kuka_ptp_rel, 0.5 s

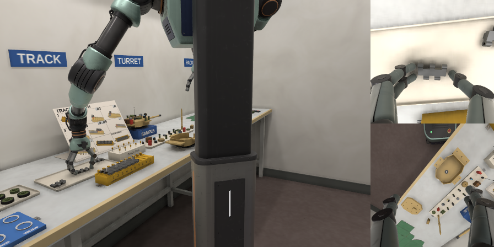R joints 43 -14 68 -11 -111 -85, 608 -126 338, 0 0 -100, 0 100 0, 126, tips 0 -75 146, 12 74 147, -12 74 147. L joints -11 36 67 41 -60 109, 298 514 21, 0 0 -100, 57 -82 0, 64, tips 0 41 145, 12 -41 147, -12 -39 146. Torso joints 945. Base. Camera -902 309 441, 96 -22 -20, -23 -97 -3

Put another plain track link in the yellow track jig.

R: PTP_REL {A1 0.06, A2 0.01, A3 -0.11, A4 0.02, A5 0.04, A6 0.02}
L: PTP_REL {A1 0.13, A2 -0.02, A3 0.02, A4 -0.24, A5 -0.22, A6 0.08}
L: GRIP(40.9)
L: SET_thumb({thumb_x 0.0, thumb_y -12.6, thumb_z 0.0})
L: SET_index({index_x 0.0, index_y 12.5, index_z 0.5})
L: SET_middle({middle_x 0.0, middle_y 11.9, middle_z 0.0})
